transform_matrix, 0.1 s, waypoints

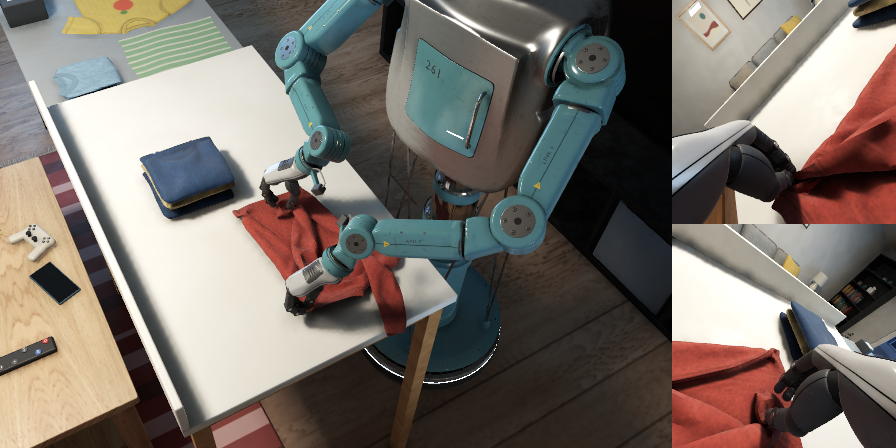R 416 -186 36, 0 -1 -100, 56 -83 1, 21, tips 15 29 125, 21 65 126, 4 65 125. L 548 58 27, -1 0 -100, -93 36 0, 0, tips 13 -48 121, 21 -55 125, 5 -57 125. Base. Camera 1027 643 1171, -45 -47 -76, -75 66 3
right matrix: 0.831 0.556 0.002 0.416 0.556 -0.831 -0.007 -0.186 -0.003 0.007 -1.000 0.036; gripper: 0.021; thumb: 0.015 0.029 0.125; index: 0.021 0.065 0.126; middle: 0.004 0.065 0.125
left matrix: -0.358 -0.934 -0.006 0.548 -0.934 0.358 -0.003 0.058 0.005 0.005 -1.000 0.027; gripper: 0.000; thumb: 0.013 -0.048 0.121; index: 0.021 -0.055 0.125; middle: 0.005 -0.057 0.125
base: 0.000 0.000 0.000

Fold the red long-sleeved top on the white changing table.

right matrix: 0.828 0.561 -0.001 0.416 0.561 -0.828 -0.008 -0.186 -0.005 0.006 -1.000 0.053; thumb: 0.015 0.028 0.125
left matrix: -0.366 -0.931 -0.006 0.548 -0.931 0.366 -0.003 0.057 0.005 0.005 -1.000 0.027; thumb: 0.020 -0.075 0.105; index: 0.020 -0.032 0.113; middle: 0.005 -0.044 0.118
